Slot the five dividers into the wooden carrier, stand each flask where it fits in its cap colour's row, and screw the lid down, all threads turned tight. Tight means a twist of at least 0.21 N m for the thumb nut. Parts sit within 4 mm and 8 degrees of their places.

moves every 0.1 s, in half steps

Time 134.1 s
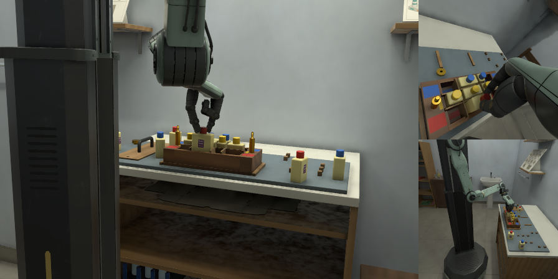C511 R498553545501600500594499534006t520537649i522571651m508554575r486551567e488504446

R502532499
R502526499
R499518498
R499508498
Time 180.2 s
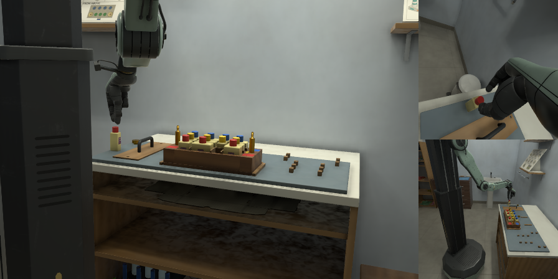C511 R423554592500600500457500590018t520530649i520582650m508552590r487548579e462491484

R498510501
R498528501500498500500
R498536501
R500532500
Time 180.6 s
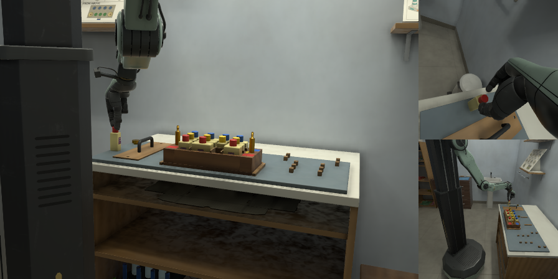C511 R423559592500600500456500590018t520530649i520582650m508552590r487548579e461491485

R499520498
R499508498
hold
R502500499
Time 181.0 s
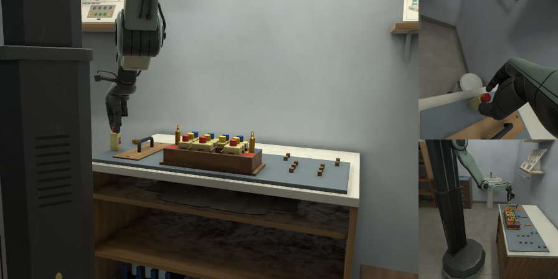C511 R423561592500600500456500590018t520530649i520582650m508552590r487548579e461490485

R502500499
Rt500503500i500496500
Rt500505500i500494500
hold
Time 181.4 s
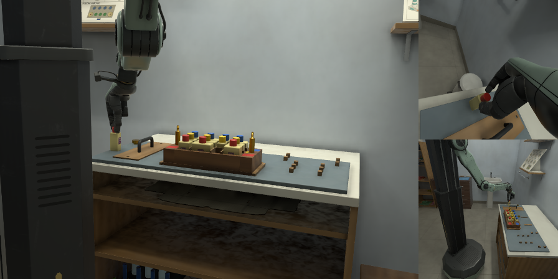C511 R423561592500600500456500590013t520533649i520578650m508552590r487548579e461490485

Rt500504500i501494500
R500500500t500504500i501494500
Ri501494500
Rt500501500i501494500
